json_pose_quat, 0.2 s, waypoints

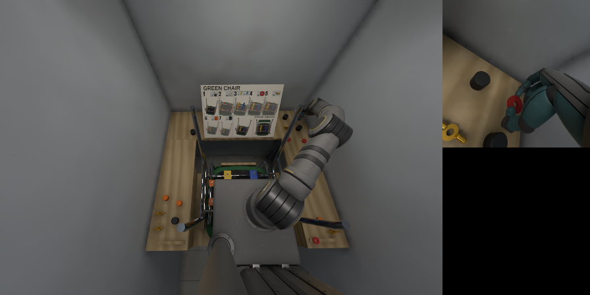R 599 -315 201, -3 1 -100, 95 -31 -3, 13, tips 14 21 91, 14 56 92, 5 37 56. Base. Head 0 62. Camera 10 158 913, 47 0 -88, 0 -100 0
{"arm": {"position": [0.599, -0.315, 0.201], "rotation": [0.012, -0.808, -0.589, 0.010], "gripper": 0.013, "thumb": [0.014, 0.021, 0.091], "index": [0.014, 0.056, 0.092], "middle": [0.005, 0.037, 0.056]}, "base": [0.000, 0.000, 0.000], "head": [-0.002, 1.082]}

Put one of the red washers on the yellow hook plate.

{"arm": {"position": [0.600, -0.316, 0.201], "gripper": 0.010, "thumb": [0.013, 0.022, 0.090], "index": [0.015, 0.053, 0.091]}, "base": [-0.010, 0.000, 0.000]}
